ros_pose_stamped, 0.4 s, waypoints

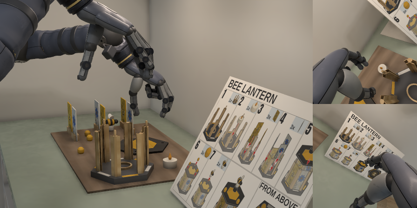R 554 -279 314, 0 0 -100, 100 0 0, 96, tips 15 -12 123, 21 106 124, 4 106 125, -13 107 122, -28 104 102. L 703 51 154, 1 5 -100, -94 35 1, 53, tips 15 -13 125, 24 -81 126, 6 -81 125, -10 -40 66, -21 -39 60. Camera 386 -1223 470, 25 94 -22, 97 -26 -1
right_pose: {position: {x: 0.5543, y: -0.2793, z: 0.3142}, orientation: {x: 0.707, y: 0.707, z: 0.000, w: 0.000}}
right_gripper: {position: 0.0960}
right_thumb: {thumb_x: 0.0149, thumb_y: -0.0120, thumb_z: 0.1231}
right_index: {index_x: 0.0211, index_y: 0.1056, index_z: 0.1242}
right_middle: {middle_x: 0.0039, middle_y: 0.1063, middle_z: 0.1253}
right_ring: {ring_x: -0.0125, ring_y: 0.1067, ring_z: 0.1216}
right_little: {little_x: -0.0281, little_y: 0.1043, little_z: 0.1022}
left_pose: {position: {x: 0.7032, y: 0.0513, z: 0.1537}, orientation: {x: -0.570, y: 0.821, z: 0.017, w: 0.017}}
left_gripper: {position: 0.0530}
left_thumb: {thumb_x: 0.0150, thumb_y: -0.0129, thumb_z: 0.1246}
left_index: {index_x: 0.0236, index_y: -0.0809, index_z: 0.1256}
left_middle: {middle_x: 0.0058, middle_y: -0.0808, middle_z: 0.1253}
left_ring: {ring_x: -0.0100, ring_y: -0.0401, ring_z: 0.0657}
left_little: {little_x: -0.0215, little_y: -0.0393, little_z: 0.0598}

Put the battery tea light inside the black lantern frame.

right_pose: {position: {x: 0.5543, y: -0.2794, z: 0.3142}, orientation: {x: 0.707, y: 0.707, z: 0.000, w: 0.000}}
left_pose: {position: {x: 0.7491, y: 0.0262, z: 0.0915}, orientation: {x: -0.519, y: 0.854, z: 0.016, w: 0.027}}
left_gripper: {position: 0.0532}
left_thumb: {thumb_x: 0.0152, thumb_y: -0.0125, thumb_z: 0.1246}
left_index: {index_x: 0.0236, index_y: -0.0808, index_z: 0.1257}
left_middle: {middle_x: 0.0058, middle_y: -0.0810, middle_z: 0.1254}
left_ring: {ring_x: -0.0101, ring_y: -0.0404, ring_z: 0.0663}
left_little: {little_x: -0.0212, little_y: -0.0393, little_z: 0.0602}
